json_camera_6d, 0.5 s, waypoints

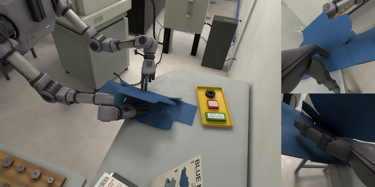R -60 132 1173, 16 58 80, 73 -62 30, 96, tips 120 30 46, 30 141 99, 5 154 101, -20 142 99, -44 122 86. L 24 -61 1249, -3 80 60, 10 -59 80, 96, tips 15 12 123, 26 -104 125, 5 -106 125, -11 -40 66, -27 -38 60. Base. Camera 1695, 1 -70 -71
{"right": {"position": [-0.060, 0.132, 1.173], "rotation": [-0.666, -0.533, 0.522, 0.728, -0.617, 0.299], "gripper": 0.096, "thumb": [0.120, 0.030, 0.046], "index": [0.030, 0.141, 0.099], "middle": [0.005, 0.154, 0.101], "ring": [-0.020, 0.142, 0.099], "little": [-0.044, 0.122, 0.086]}, "left": {"position": [0.024, -0.061, 1.249], "rotation": [-0.995, -0.078, 0.061, 0.095, -0.593, 0.799], "gripper": 0.096, "thumb": [0.015, 0.012, 0.123], "index": [0.026, -0.104, 0.125], "middle": [0.005, -0.106, 0.125], "ring": [-0.011, -0.040, 0.066], "little": [-0.027, -0.038, 0.060]}, "base": [0.000, 0.000, 0.000]}

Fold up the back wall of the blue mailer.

{"right": {"position": [-0.063, 0.136, 1.177], "rotation": [-0.667, -0.536, 0.518, 0.733, -0.599, 0.324], "gripper": 0.096, "thumb": [0.120, 0.030, 0.046], "index": [0.029, 0.132, 0.108], "middle": [0.005, 0.151, 0.104], "ring": [-0.019, 0.137, 0.107], "little": [-0.044, 0.121, 0.085]}, "left": {"position": [0.021, -0.042, 1.263], "rotation": [-0.996, -0.072, 0.055, 0.087, -0.603, 0.793], "gripper": 0.096, "thumb": [0.016, 0.012, 0.123], "index": [0.026, -0.107, 0.124], "middle": [0.005, -0.106, 0.125], "ring": [-0.011, -0.039, 0.067], "little": [-0.027, -0.038, 0.060]}, "base": [0.000, 0.000, 0.000]}
